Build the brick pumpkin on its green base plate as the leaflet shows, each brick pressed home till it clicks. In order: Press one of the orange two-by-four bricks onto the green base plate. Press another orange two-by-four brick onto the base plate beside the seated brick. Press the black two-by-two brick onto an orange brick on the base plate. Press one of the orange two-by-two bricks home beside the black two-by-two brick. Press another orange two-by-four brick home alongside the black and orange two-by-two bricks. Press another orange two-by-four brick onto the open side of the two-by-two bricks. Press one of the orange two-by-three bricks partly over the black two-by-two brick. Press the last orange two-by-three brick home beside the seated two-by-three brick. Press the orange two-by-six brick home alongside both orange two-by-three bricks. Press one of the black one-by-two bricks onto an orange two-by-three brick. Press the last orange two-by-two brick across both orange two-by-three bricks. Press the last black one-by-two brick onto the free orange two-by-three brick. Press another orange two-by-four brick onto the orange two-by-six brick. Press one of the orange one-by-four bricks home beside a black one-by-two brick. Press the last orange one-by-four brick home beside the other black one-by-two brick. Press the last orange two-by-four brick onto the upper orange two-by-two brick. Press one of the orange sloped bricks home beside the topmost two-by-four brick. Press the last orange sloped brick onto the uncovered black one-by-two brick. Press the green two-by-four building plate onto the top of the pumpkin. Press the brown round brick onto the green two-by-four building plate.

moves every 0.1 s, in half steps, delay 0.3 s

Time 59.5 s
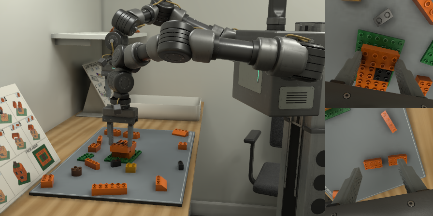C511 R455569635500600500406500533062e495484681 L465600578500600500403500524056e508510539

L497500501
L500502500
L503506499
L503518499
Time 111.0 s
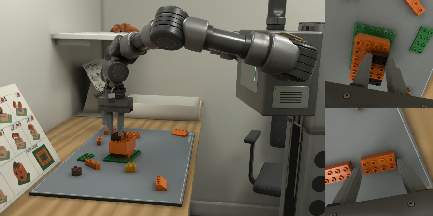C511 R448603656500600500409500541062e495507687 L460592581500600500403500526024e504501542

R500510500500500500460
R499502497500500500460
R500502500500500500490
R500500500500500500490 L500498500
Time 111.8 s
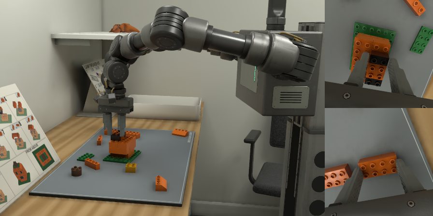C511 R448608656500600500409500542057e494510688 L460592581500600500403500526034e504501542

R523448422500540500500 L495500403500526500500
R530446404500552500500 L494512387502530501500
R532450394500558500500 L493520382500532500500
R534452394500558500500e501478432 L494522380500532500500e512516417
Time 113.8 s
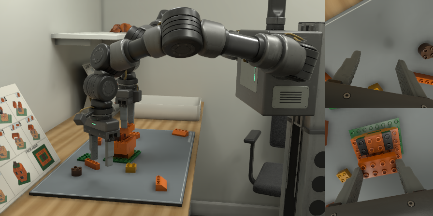C511 R470584584500600500526500597057e503500635 L457597525500600500430500571061e511503505

R500530500
R499532502
R496524503
R496514503
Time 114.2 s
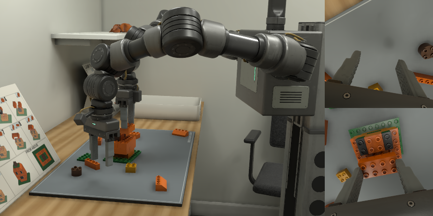C511 R470585584500600500525500597057e502500635 L457597525500600500430500571061e511503505

R497508501
hold
R499502502
R500500500
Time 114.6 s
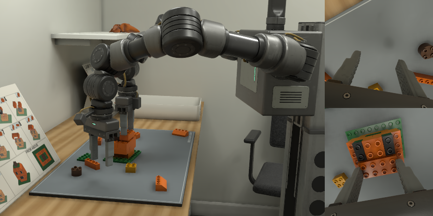C511 R470590585500600500525500597057e502504635 L457597525500600500430500571061e511503505

R499502497
hold
R500506500
R502522501
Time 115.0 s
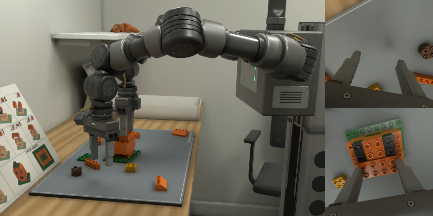C511 R470591584500600500525500597057e502504635 L457597525500600500430500571061e511503505

R502538501 L500500500
R502542501
hold
R502522501
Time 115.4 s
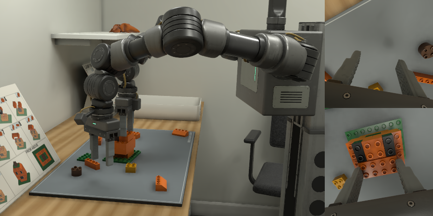C511 R469592584499600500525500597057e502505634 L457596525500600500430500571061e511503505

R502506501
R502502501
R502500501
hold
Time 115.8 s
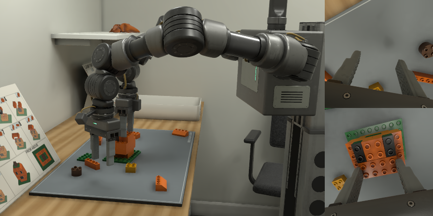C511 R469592584499600500525500597057e502505634 L457596525500600500430500571061e511503505

hold
hold
R500500500500500500510
hold
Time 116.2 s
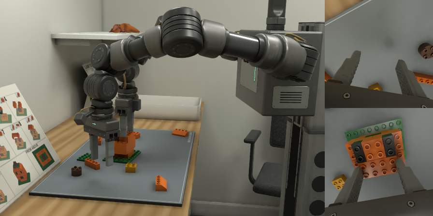C511 R470592584500600500525500597057e501505635 L457596525500600500430500571061e511503505

hold
hold
R500496500
R502486501
R491480515500496500495
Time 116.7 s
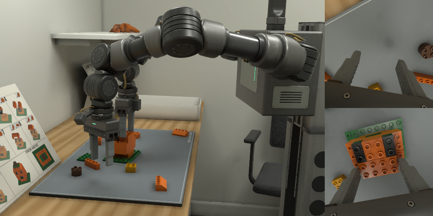C511 R470592584500600500525500597067e502505635 L457596525500600500430500571061e511503505

R471482539500492500500
R451490563500486500500
R438498581500482500500
R432508588500480500500
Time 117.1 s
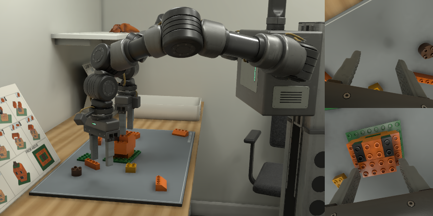C511 R467589587500600500522500597062e501503637 L457596525500600500430500571061e511503505

R432520589500482500500
R436534585500482500500
R440546580500482500500
R443550575500482500500
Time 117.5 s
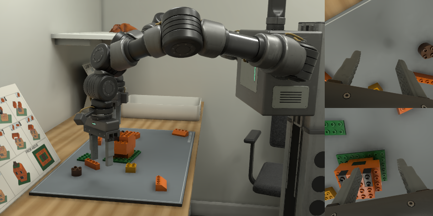C511 R454590605500600500510500600062e498503646 L457596525500600500430500571061e511503505

R448550568500486500500
R457538555499488502500e495548506
R473524534501492503500e495538502
R487512518
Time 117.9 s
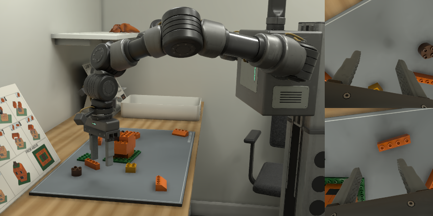C511 R444598618501600500499500600062e496509650 L457596525500600500430500571061e511503505

hold
R499500502500500500500
hold
R500500500
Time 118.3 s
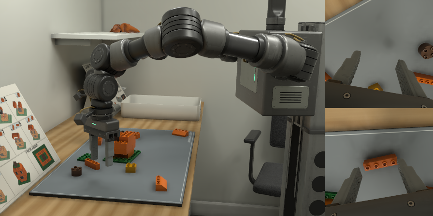C511 R439603625500600500494500600062e495516651 L457597525500600500430500571061e511503505

R501502498
R504514502
R505524503
R503526504
R501518503500500500460
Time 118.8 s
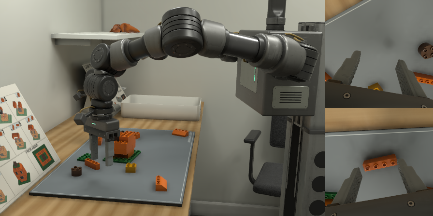C511 R439603625500600500494500600062e495517650 L457596525500600500430500571061e511503505

R500510500500500500460
R500502500500500500460
hold
R500502500500500500490
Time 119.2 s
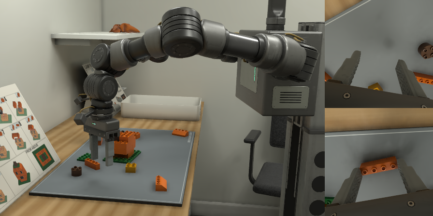C511 R439608625500600500494500600062e494519651 L457596525500600500430500571061e511503505

R500502500500500500490
R500502500500500500490
R500494500
R504482497500496500500
R512462488500484500500
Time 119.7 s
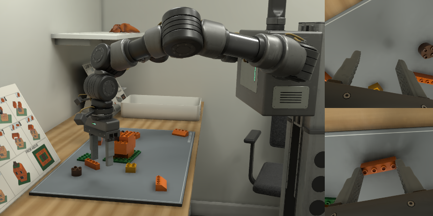C511 R439608625500600500494500600057e494519651 L457596525500600500430500571061e511503505

R525444474500468500500
R538424462500454500500
R548412454500444500500
R556416447501436498500
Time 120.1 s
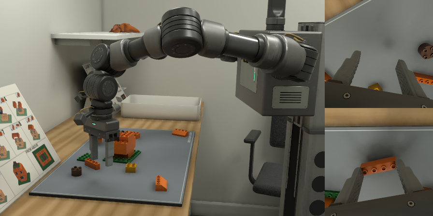C511 R441603624500600500487500599057e494516652 L457597525500600500430500571061e511503505

R560432442501428498500
R567462432501418498500
R572486428498412499500
R568502430499416497500
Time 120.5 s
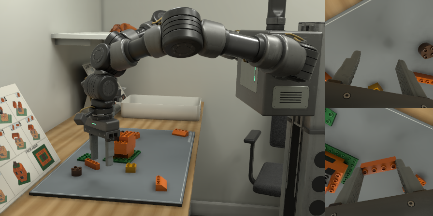C511 R450587614500600500449499586057e497500653 L457596525500600500430500571061e511503505

R558502443500430500500
R541504460500450500500
R524502476498470499500
R511502490
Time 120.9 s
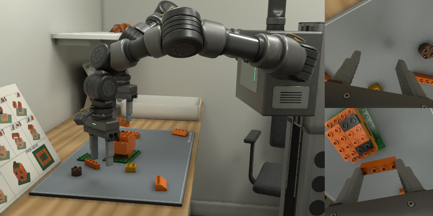C511 R464584600500600500410500543057e501491648 L457596525500600500430500571061e511503505

R504500497500496500500
R500500500500500500500
hold
hold
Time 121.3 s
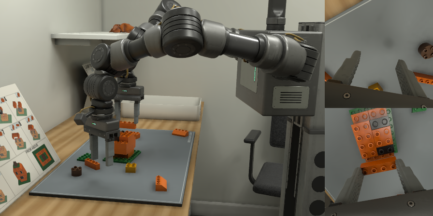C511 R469584596500600500403500525057e502489644 L457596525500600500430500571061e511503505

R498516499
R496530498
R497532496e490532498
R498522495e491528500
R499514497
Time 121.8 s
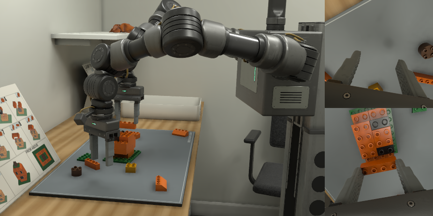C511 R468586596500600500403500525057e502492643 L457596525500600500430500571061e511503505

R501508498
R500504500
R498502499
R500500500
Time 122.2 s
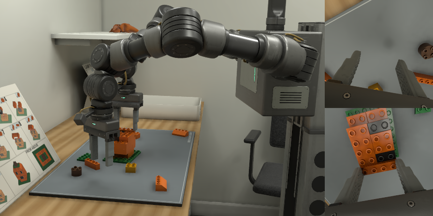C511 R468590595500600500403500525057e501496643 L457596525500600500430500571061e511503505

R503502499
hold
R502506501
R500518500
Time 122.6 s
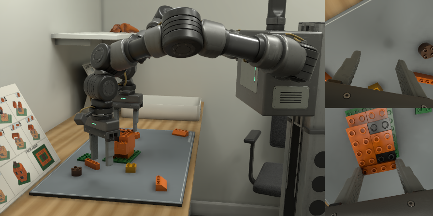C511 R468591595500600500403500525057e501496643 L457596525500600500430500571061e511503505

R500532500
R500532500
hold
R500518500
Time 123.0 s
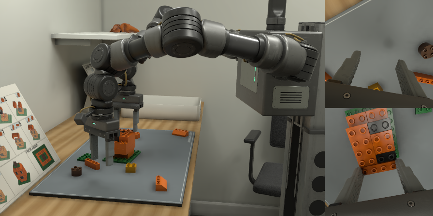C511 R468592595500600500403500525057e500497643 L457596525500600500430500571061e511503505

R500504500
R500502500
hold
hold
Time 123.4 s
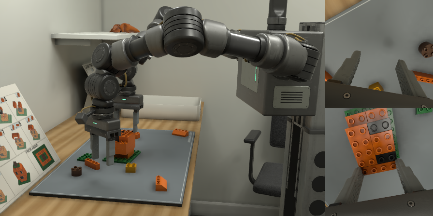C511 R468592595500600500403500525057e500497643 L457596525500600500430500571061e511503505

hold
hold
R502502501500500500510
hold
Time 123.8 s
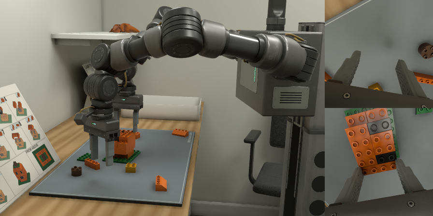C511 R468592595500600500403500525057e500497643 L457596525500600500430500571061e511503505

hold
hold
R500494500 L496502514
R500484500 L487506538
R499480517500502500495 L476512560
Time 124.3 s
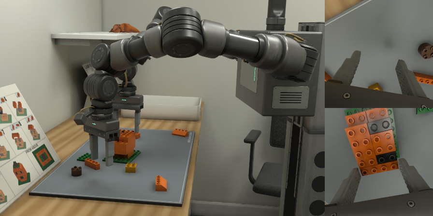C511 R468592595500600500403500525067e500497643 L457596525500600500430500571061e511503505

R499484548500504500500 L471516575
R499498581500506500500 L469516580
R501516602500508500500 L468514582
R500530613500508500500 L469514580
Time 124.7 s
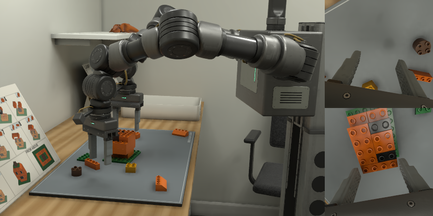C511 R468589595500600500403500526067e501495644 L454598531500600500430500571061e508505511

R502536614501508498500 L468516578
R502536614501508498500 L473514567
R501538611500510500500 L482510547
R501536606500508500500e497528596 L492504523
